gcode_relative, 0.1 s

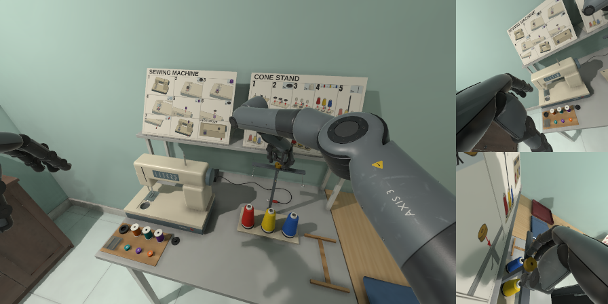R 663 -223 322, 0 -1 -100, -59 -81 1, 36, tips 17 21 123, 26 73 125, 6 73 124, -13 40 67. L 360 299 518, 5 -4 -100, -100 -7 -5, 96, tips 17 13 122, 29 -106 123, 6 -107 125, -18 -107 121. Base. Head -3 34. Camera 140 -5 728, 83 -4 -56, -5 -100 0

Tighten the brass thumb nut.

T1 G91 G1 X0.4 Y-0.1 Z0.6 A0.2 B0.0 C10.7 S36.0
